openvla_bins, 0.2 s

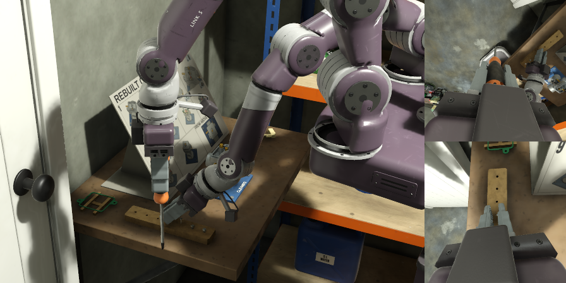R -101 169 1380, -68 54 49, 24 -47 85, 15. L -93 67 1061, -2 88 48, -8 -48 87, 32. Base. Camera 852, 3 -88 -48

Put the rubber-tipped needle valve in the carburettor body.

128 128 128 128 128 128 33 128 128 128 128 128 128 63 128 128 128
